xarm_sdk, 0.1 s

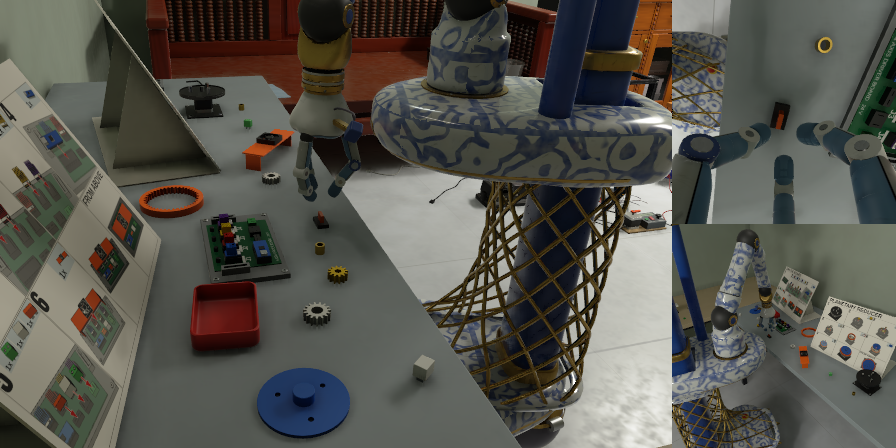R 317 268 63, 2 1 -100, 100 1 2, 26, tips 0 -22 147, 18 10 147, -18 10 147. Base. Camera 290 1082 427, 0 -89 -46, -100 -1 3
arm.set_servo_cartesian([317.5, 268.0, 63.1, 178.7, -0.7, 90.4])
arm.set_gripper_position(158)
arm.move_thumb(0.0, -21.7, 146.9)
arm.move_index(18.5, 10.4, 146.8)
arm.move_middle(-18.1, 10.3, 146.9)
base.move(0.0, 0.0, 0.0)

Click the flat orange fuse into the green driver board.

arm.set_servo_cartesian([316.9, 261.8, 54.9, 179.9, 0.6, 85.4])
arm.move_index(18.0, 10.8, 146.9)
arm.move_middle(-18.0, 10.4, 147.0)
base.move(-0.1, 0.0, 0.0)
